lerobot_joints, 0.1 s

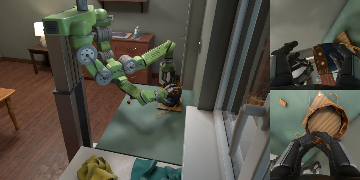R joints -34 29 59 20 45 -139 59, 556 80 986, 7 -12 -99, 90 44 0, 0, tips 18 -3 147, 18 8 148, -18 8 146, -18 -9 146. L joints -49 8 40 44 -44 -106 112, 590 -10 955, 76 60 -22, -27 -1 -96, 97, tips 19 57 147, 18 -55 147, -18 -54 147, -18 54 147. Torso joints 707. Base. Camera 441 -1184 1638, -8 87 -49, 100 9 0
{"right_j1.pos": -34.1, "right_j2.pos": 28.8, "right_j3.pos": 59.2, "right_j4.pos": 20.1, "right_j5.pos": 44.9, "right_j6.pos": -139.4, "right_j7.pos": 58.7, "right_grip.pos": 0, "right_thumb_x.pos": 18.3, "right_thumb_y.pos": -3.0, "right_thumb_z.pos": 147.3, "right_index_x.pos": 18.4, "right_index_y.pos": 7.7, "right_index_z.pos": 147.8, "right_middle_x.pos": -18.4, "right_middle_y.pos": 7.8, "right_middle_z.pos": 146.3, "right_ring_x.pos": -18.4, "right_ring_y.pos": -8.8, "right_ring_z.pos": 146.3, "left_j1.pos": -48.7, "left_j2.pos": 8.1, "left_j3.pos": 39.7, "left_j4.pos": 43.7, "left_j5.pos": -43.6, "left_j6.pos": -105.9, "left_j7.pos": 112.5, "left_grip.pos": 77, "left_thumb_x.pos": 18.5, "left_thumb_y.pos": 57.3, "left_thumb_z.pos": 147.1, "left_index_x.pos": 18.4, "left_index_y.pos": -55.3, "left_index_z.pos": 147.1, "left_middle_x.pos": -18.4, "left_middle_y.pos": -54.2, "left_middle_z.pos": 147.1, "left_ring_x.pos": -18.4, "left_ring_y.pos": 53.8, "left_ring_z.pos": 147.0, "t1.pos": 707.2, "forward.pos": 0.0, "left.pos": 0.0, "turn_left.pos": 0.0}

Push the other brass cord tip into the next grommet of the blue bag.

{"right_j1.pos": -34.9, "right_j2.pos": 32.1, "right_j3.pos": 54.5, "right_j4.pos": 21.1, "right_j5.pos": 41.7, "right_j6.pos": -137.9, "right_j7.pos": 54.6, "right_grip.pos": 0, "right_thumb_x.pos": 18.3, "right_thumb_y.pos": 8.0, "right_thumb_z.pos": 142.1, "right_index_x.pos": 18.4, "right_index_y.pos": -10.0, "right_index_z.pos": 140.1, "right_middle_x.pos": -18.4, "right_middle_y.pos": -5.4, "right_middle_z.pos": 140.6, "right_ring_x.pos": -18.4, "right_ring_y.pos": 4.6, "right_ring_z.pos": 140.5, "left_j1.pos": -48.7, "left_j2.pos": 8.0, "left_j3.pos": 39.7, "left_j4.pos": 43.7, "left_j5.pos": -43.6, "left_j6.pos": -105.9, "left_j7.pos": 112.5, "left_grip.pos": 66, "left_thumb_x.pos": 18.5, "left_thumb_y.pos": 51.3, "left_thumb_z.pos": 147.0, "left_index_x.pos": 18.4, "left_index_y.pos": -44.8, "left_index_z.pos": 146.6, "left_middle_x.pos": -18.4, "left_middle_y.pos": -43.4, "left_middle_z.pos": 145.6, "left_ring_x.pos": -18.4, "left_ring_y.pos": 42.9, "left_ring_z.pos": 145.0, "t1.pos": 707.2, "forward.pos": 0.0, "left.pos": 0.0, "turn_left.pos": 0.0}
